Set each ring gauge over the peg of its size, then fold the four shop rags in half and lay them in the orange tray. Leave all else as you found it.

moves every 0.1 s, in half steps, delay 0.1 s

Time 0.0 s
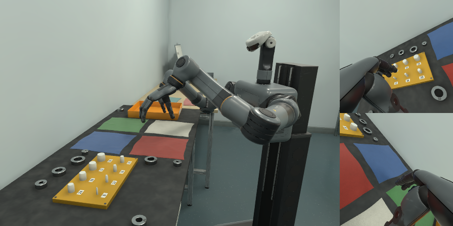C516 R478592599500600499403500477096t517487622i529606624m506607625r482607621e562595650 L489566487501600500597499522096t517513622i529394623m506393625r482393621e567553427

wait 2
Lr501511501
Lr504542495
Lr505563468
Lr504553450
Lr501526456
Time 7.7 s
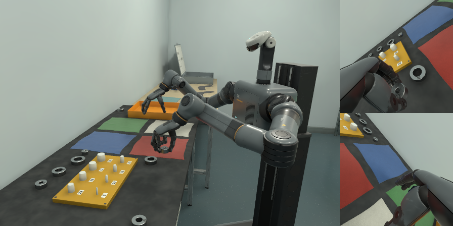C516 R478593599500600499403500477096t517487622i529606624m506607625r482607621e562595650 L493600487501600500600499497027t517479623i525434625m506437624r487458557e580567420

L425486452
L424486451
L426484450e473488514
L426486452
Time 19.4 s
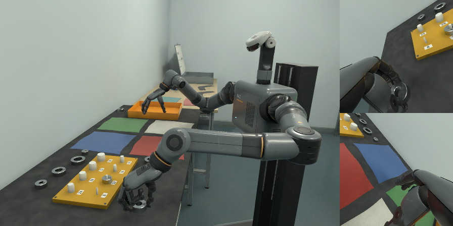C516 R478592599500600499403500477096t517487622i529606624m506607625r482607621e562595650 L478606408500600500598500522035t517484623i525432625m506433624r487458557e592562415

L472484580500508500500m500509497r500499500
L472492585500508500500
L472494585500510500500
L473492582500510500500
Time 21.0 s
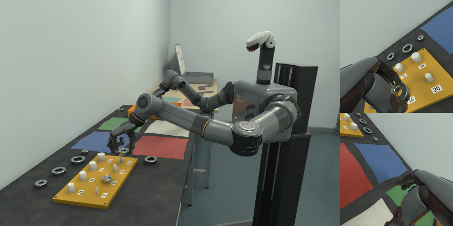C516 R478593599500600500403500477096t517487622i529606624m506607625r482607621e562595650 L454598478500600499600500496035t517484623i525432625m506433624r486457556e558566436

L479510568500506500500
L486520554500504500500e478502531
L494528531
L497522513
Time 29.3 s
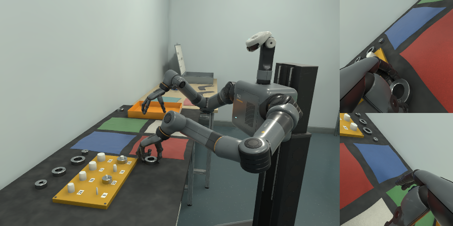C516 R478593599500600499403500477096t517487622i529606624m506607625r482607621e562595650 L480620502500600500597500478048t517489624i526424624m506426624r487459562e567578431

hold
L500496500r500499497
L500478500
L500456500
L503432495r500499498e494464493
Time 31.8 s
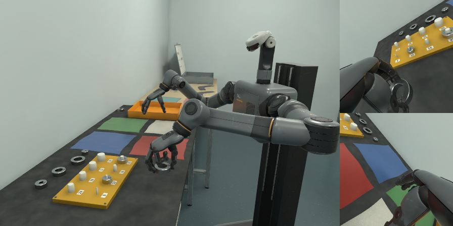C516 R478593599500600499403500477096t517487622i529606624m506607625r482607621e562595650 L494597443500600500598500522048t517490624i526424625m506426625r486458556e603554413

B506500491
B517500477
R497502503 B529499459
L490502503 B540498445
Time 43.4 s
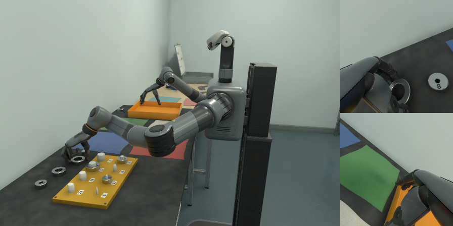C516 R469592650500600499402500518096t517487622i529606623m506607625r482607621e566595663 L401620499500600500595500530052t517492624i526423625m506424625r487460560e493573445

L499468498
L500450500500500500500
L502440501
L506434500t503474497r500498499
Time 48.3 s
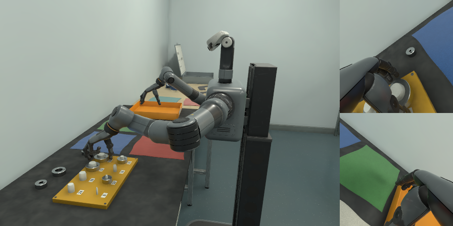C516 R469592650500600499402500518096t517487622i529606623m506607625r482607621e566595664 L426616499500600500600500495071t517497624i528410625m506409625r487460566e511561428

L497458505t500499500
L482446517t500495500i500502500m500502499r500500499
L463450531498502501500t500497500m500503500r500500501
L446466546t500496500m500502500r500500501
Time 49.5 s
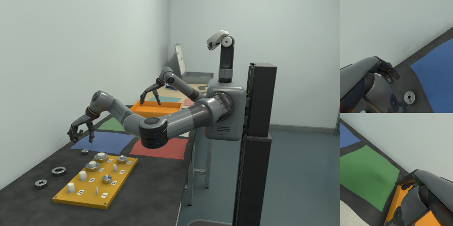C516 R469592650500600499402500518096t517487622i529606623m506607625r482607621e566595663 L401606521500600500600500491049t517483623i527419625m506418624r487460565e487569451

Li500499500
hold
hold
L502522499t500498500i500502500m500502500
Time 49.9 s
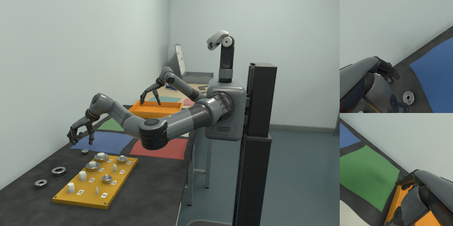C516 R469592650500600499402500518096t517487622i529606623m506607625r482607621e566595663 L401608521500600500600500491054t517488624i527418625m506418624r487460567e487570451

L504546499t500495500r500500499
L502556499t500497500r500501500
L500550500500502500500t500495500i500502500m500502500r500500499
L502532499t500489499i500506499m500506499r500500497
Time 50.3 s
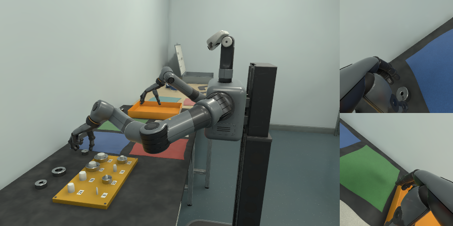C516 R469592650500600499402500518096t517487622i529606623m506607625r482607621e566595663 L401617521500600500600500491049t517485624i527420625m506420624r487460567e488573451

L500510500t500501500i500501500m500501500r500499500
Lr500500501
hold
Lt500498500i500503500m500503500
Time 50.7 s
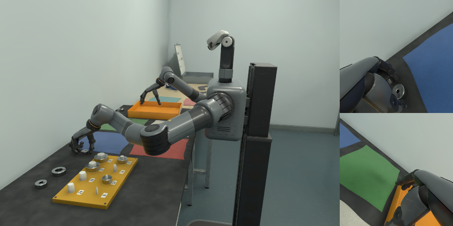C516 R469592650500600499402500518096t517487622i529606623m506607625r482607621e566595663 L401620521500600500600500490046t517484624i526422625m506421624r487460566e488575451

Lt500495500i500505500m500505500
hold
Lt500496500i500505500m500504500
Lt500496500i500505500m500504500
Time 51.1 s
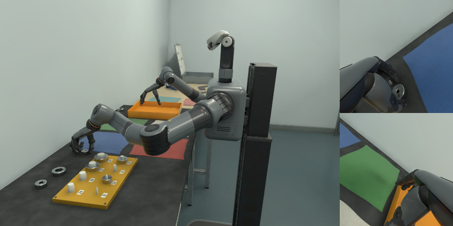C516 R469592650500600499402500518096t517487622i529606623m506607625r482607621e566595663 L401620521500600500600500490038t517481624i526426625m506426624r487460566e488575451

Li499505500m500504500
Lt500501500i499505500m500504500
Li499505500m500504500
Li499506500m500504500
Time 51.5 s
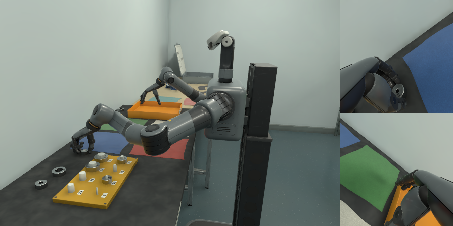C516 R469592650500600499402500518096t517487622i529606623m506607625r482607621e566595663 L401620521500600500600500490032t517479624i525432625m506431624r487460566e488575451

Li499506500m500504500
Li500501500m500504500
Lm500504500
Lm500504500
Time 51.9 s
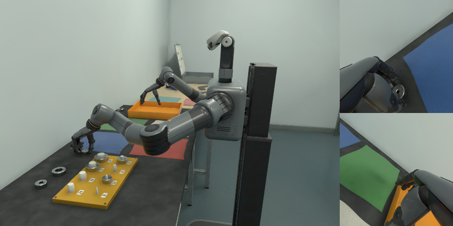C516 R469592650500600499402500518096t517487622i529606623m506607625r482607621e566595663 L401620521500600500600500490029t517481624i525436625m506435624r487460566e488575451

Lm500504500
Lt500498500i500502500m500499500
Lt500491499i500505499m500502499r500500499
Lt501487498i499507498m500504498r500500497
Lt501487498m500506498
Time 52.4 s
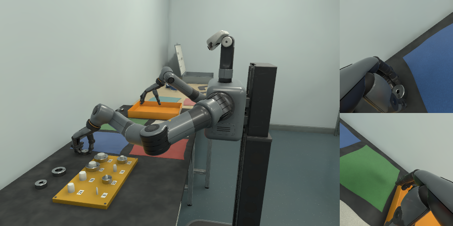C516 R469592650500600499402500518096t517487622i529606623m506607625r482607621e566595663 L401620521500600500600500490027t517480624i525436625m506437624r487460566e488575451

Lt501485497i499508497m500506497r500500497
Lt501483496i499509497m500507497r500500497
Lr500500497
Lt502481495i499510497m500508497r500500497
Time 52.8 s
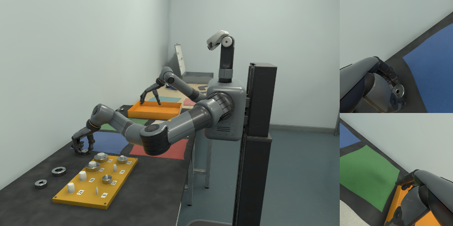C516 R469592650500600499402500518096t517487622i529606623m506607625r482607621e566595663 L401620521500600500600500490024t516478623i525437624m506439624r487460562e488575451

Lr500500497
L500496500t503481495i499511497m500509497
L500478500t503480496r500499498
L502456499t503480495r500499498
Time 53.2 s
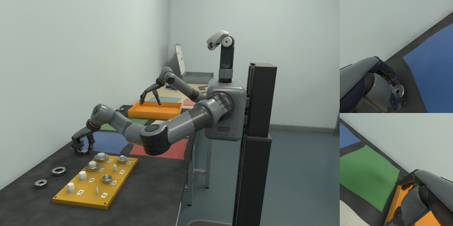C516 R469592650500600499402500518096t517487622i529606623m506607625r482607621e566595663 L401620521500600500600500490024t516477623i525437625m506438624r487460559e488575451

L501432498i499512496m500510496
L504418493t502478494r500499499e496464493
L513424473500498500500t503476493i499514495m500511495e508460477
L523442448500496500500i499513496r500498499
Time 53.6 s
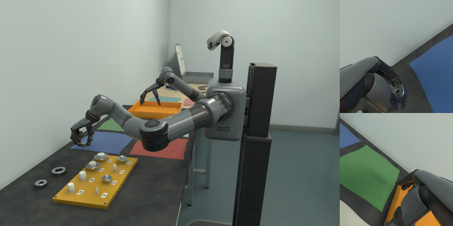C516 R469592650500600499402500518096t517487622i529606623m506607625r482607621e566595663 L401607520500600500600500490023t517478624i525437625m506439624r487459557e488570450

L533468431499494498500
L536488421499494498500
L536496420500494500500
L536498421500494500500
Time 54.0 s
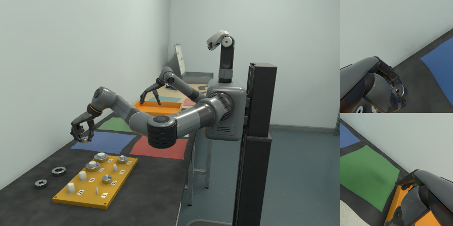C516 R469592650500600499402500518096t517487622i529606623m506607625r482607621e566595663 L408599506500600500600500494023t517477623i525437625m506439624r486457556e496564439

L538498421499494498500
L538498421499494498500
L536498421500494500500e571440464
L536498420500494500500e575428471
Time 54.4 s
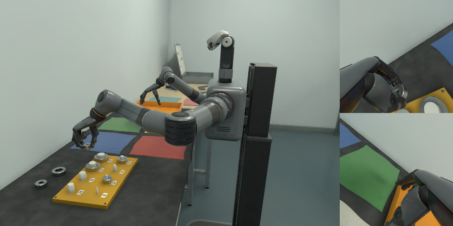C516 R469592650500600499402500518096t517487622i529606623m506607625r482607621e566595663 L416599489500600500600500499023t517477623i525437625m506439624r486457556e510556429

L538496419499494498500e574424482
L538498421499494498500e569418495
L537498423499494498500
L538498419500492500500
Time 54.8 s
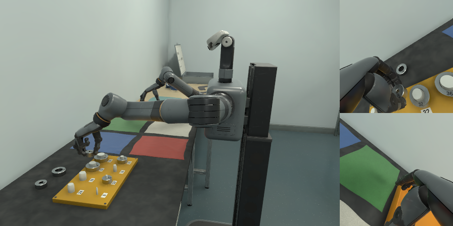C516 R469592650500600499402500518096t517487622i529606623m506607625r482607621e566595663 L424598471500600500600500503023t517477623i525437625m506439624r486457556e526539424

L538496419500494500500
L538498419499494498500
L536498421499494498500
L536500420500492500500
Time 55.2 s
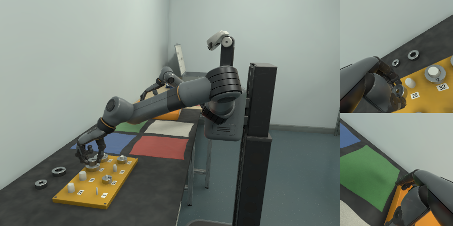C516 R469592650500600499402500518096t517487622i529606623m506607625r482607621e566595663 L433598451500600500600500509023t517477623i525437625m506439624r486457556e541519431

L533502424500492500500
L529508438
L518520462498498499500
L506528486
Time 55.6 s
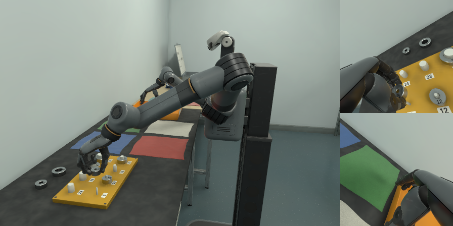C516 R469592650500600499402500518096t517487622i529606623m506607625r482607621e566595663 L440599436500600500599500513023t517477623i525437625m506439624r486457556e546514434

L501520498
hold
L501500502
hold
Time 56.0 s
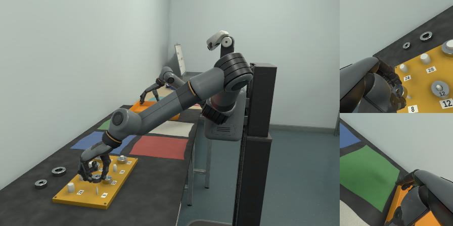C516 R469592650500600499402500518096t517487622i529606623m506607625r482607621e566595663 L440603435500600499599500513023t517477623i525437625m506439624r486457556e545514433

hold
L500504500502500499500
L499510498
L498516499
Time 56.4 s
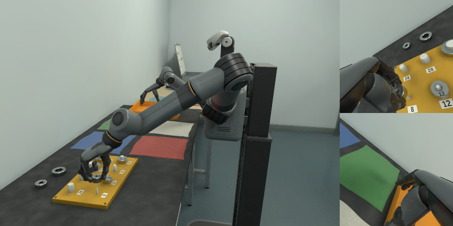C516 R469592650500600499402500518096t517487622i529606623m506607625r482607621e566595663 L440603436501600500599499513023t517477623i525437625m506439624r486457556e545515433

L498522499501500502500
L499524498
L499524498
L498522501
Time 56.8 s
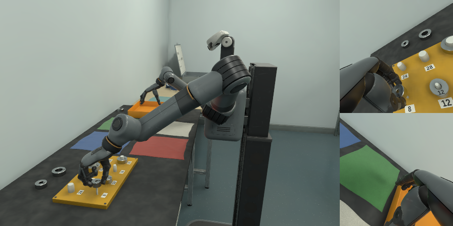C516 R469592650500600499402500518096t517487622i529606623m506607625r482607621e566595663 L440608435500600500599500513023t517477623i525437625m506439624r486457556e543517432

L501524502
L501522502
L500518500
L500516500
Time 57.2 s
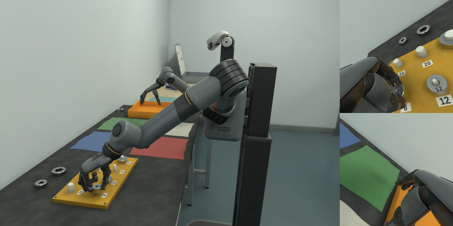C516 R469592650500600499402500518096t517487622i529606623m506607625r482607621e566595663 L440613435500600500599500513023t517477623i525437625m506439624r486457556e542519430

L500510500
L500504500
hold
hold
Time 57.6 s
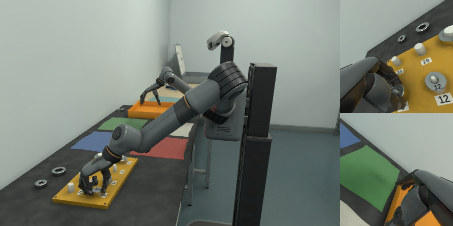C516 R469592650500600499402500518096t517487622i529606623m506607625r482607621e566595663 L440615435500600500599500513023t517477623i525437625m506439624r486457556e541521429

Lt502482496i499511497m500508497
Lt501494499i500504499m500503499
Lt500501500i500499500m500499500
Lt500501500i500499500m500499500
Lt500501500i500498500m500498500
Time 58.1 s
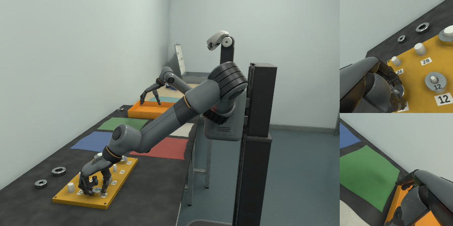C516 R469592650500600499402500518096t517487622i529606623m506607625r482607621e566595663 L439615435500600500599500513026t517479624i525436625m506438625r486457556e541521429

Lt500501500i500498500m500498500
Lt500504500i501493500m500492500r500501502
Lt500509500i501489500m500487500r500502505
Lt500506500r500503506
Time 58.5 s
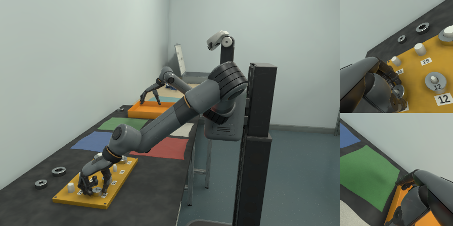C516 R469592650500600499402500518096t517487622i529606623m506607625r482607621e566595663 L439615435500600500599500513031t517481624i525433625m506435625r486457556e541521429

Lt500501500r500502507
Lt500497500r500501505
Lr500500504
Lt500498500
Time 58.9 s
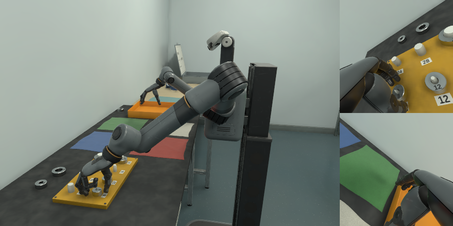C516 R469592650500600499402500518096t517487622i529606623m506607625r482607621e566595663 L439615435500600500599500513045t517485624i526423625m506423625r487460565e541521429

hold
hold
L500480500t500501500i500499500m500499500
L500458500t500502500i500498500m500498500
L488440503t500503500i500496500m500496500
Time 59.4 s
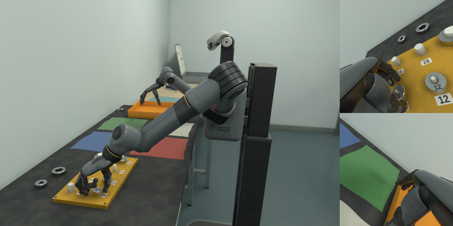C516 R469592650500600499402500518096t517487622i529606623m506607625r482607621e566595663 L439612435500600500599500513044t517484624i526423625m506423625r487460566e542518431

L473436507t500502500i500498500m500498500
L448456514502502499500t500503500i500497500m500497500
L427482520
L415496522500502500500t500503500i500497500m500498500
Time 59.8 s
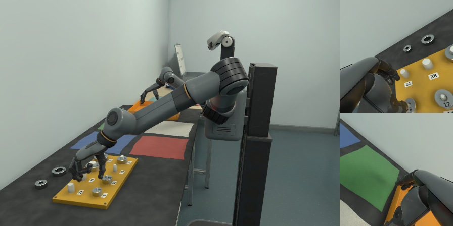C516 R469592650500600499402500518096t517487622i529606623m506607625r482607621e566595663 L434602437500600501599500513049t517486624i527420625m506420625r487460566e541519430

L412498520m500498500
L415496522498502501500t500502500m500498500
L415494524t500502500i500498500m500498500
L415496522499502502500t500502500m500498500e424580511
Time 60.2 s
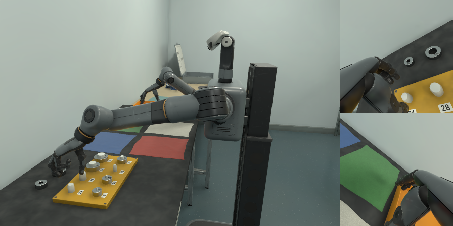C516 R469592650500600499402500518096t517487622i529606624m506607625r482607621e566595663 L415601442501600501599499511055t517489624i527418625m506418625r487460566e527539424

L413498522t500503500i500497500m500498500e420572524
L413498522499502502500m500498500e420562535
L417502523m500498500e421552545
L427510520499502502500e430536546
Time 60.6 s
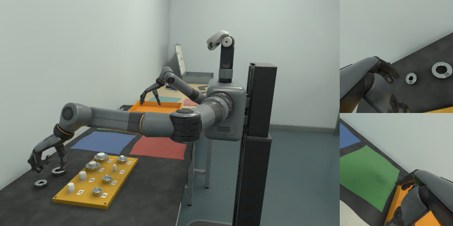C516 R469592650500600500402500518096t517487622i529606623m506607625r482607621e566595663 L396601447501600501600499509060t517491624i527415625m506415625r487460566e509556429

L440522517
L463528508
L482530503
L496518499
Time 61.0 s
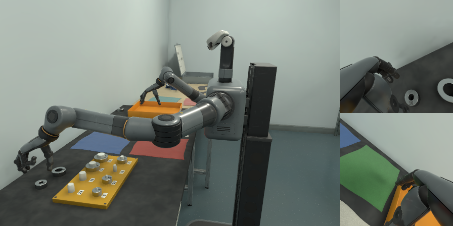C516 R469592650500600499402500518096t517487622i529606624m506607625r482607621e566595663 L384605451501600501600499508061t517492624i527414625m506414625r487460566e497562438

L499506498
L499500498500500500500
hold
hold
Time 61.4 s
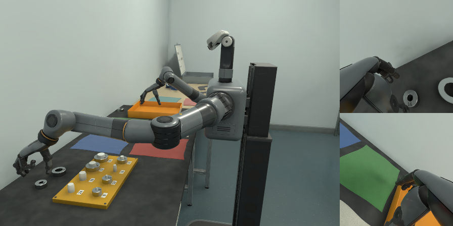C516 R469592650500600499402500518096t517487622i529606623m506607625r482607621e566595663 L383608451500600501600500508061t517492624i527414625m506414625r487460566e497564439

L505522505t500499500i500501500m500502500
L508546508498502501500t500497500i500499500
L505558505t501489499i500503499m500505499r500500498
L501554502t500498500m500502500r500500501
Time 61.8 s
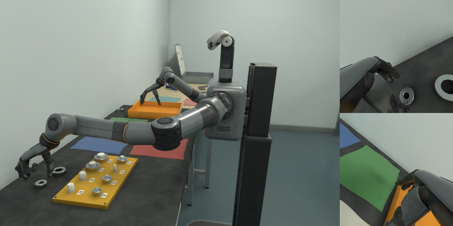C516 R469592650500600499402500518096t517487622i529606623m506607625r482607621e566595663 L384612452500600500600500508060t517491624i527415625m506415625r487460566e497565438

L500534500t500494500i500503500m500504500r500500499
Lt500504500m500499500r500500501
Lt500503500m500499500
Lr500500501
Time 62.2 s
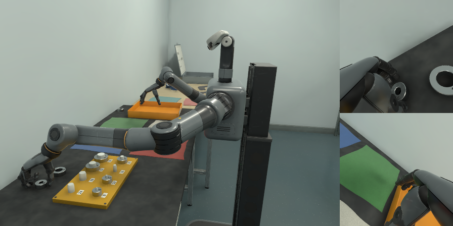C516 R469592650500600499402500518096t517487622i529606623m506607625r482607621e566595663 L384620452500600500600500507051t517485624i527417625m506419624r487460566e498568439

Lt500497500i500503500m500503500
Lt500495500i500505500m500505500
hold
Lt500496500i500505500m500505500
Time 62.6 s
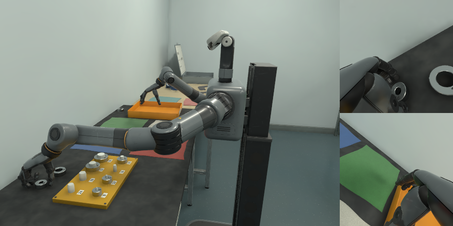C516 R469592650500600499402500518096t517487622i529606623m506607625r482607621e566595663 L384620452500600500600500507050t517486624i527420625m506420624r487460567e498568439

Lt500496500i499506500m500505500
Li499506500m500505500
Lt500501500i499506500m500505500
Li499506500m500505500
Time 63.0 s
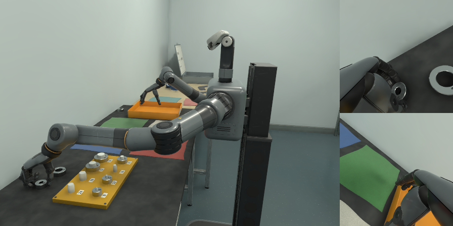C516 R469592650500600499402500518096t517487622i529606623m506607625r482607621e566595663 L384620452500600500600500507040t517483624i526427625m506426624r487460567e498568439

Li499507500m500505500
Li500502499m500505500
Li500501499m500505500
Lm500505500
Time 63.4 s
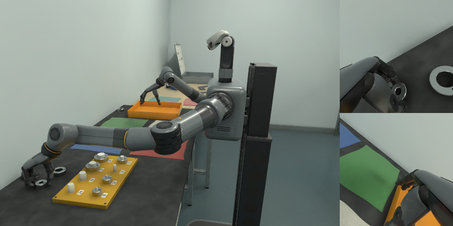C516 R469592650500600499402500518096t517487622i529606623m506607625r482607621e566595663 L384620452500600500600500507036t517484624i525432625m506432624r487460567e498568439

Lt500498500m500500499
Lt501490499i500504500m500503499r500500499
Lt501482497i499508498m500506497r500500497
Lt502477495i499511497m500510496
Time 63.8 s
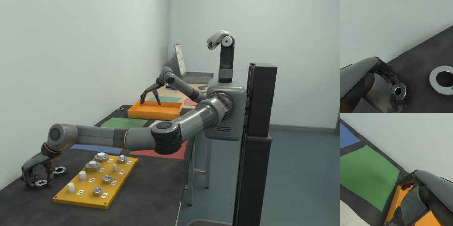C516 R469592650500600499402500518096t517487622i529606623m506607625r482607621e566595663 L384620452500600500600500507034t517483624i525432625m506434624r487460566e498568439

Lr500500497
Lt502478495i499512497m500511496r500500497
Lm500510497r500500497
Lr500500497
hold
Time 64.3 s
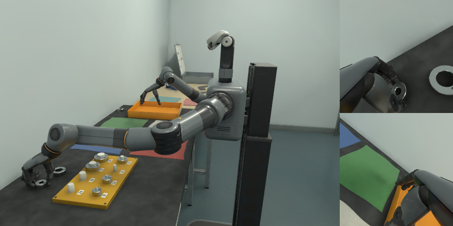C516 R469592650500600499402500518096t517487622i529606623m506607625r482607621e566595663 L384620452500600500600500507031t517481623i525433625m506435624r487460562e498568439

L500496500r500499497
L500478500
L500456500
L504432501t502477495m500511496r500499498
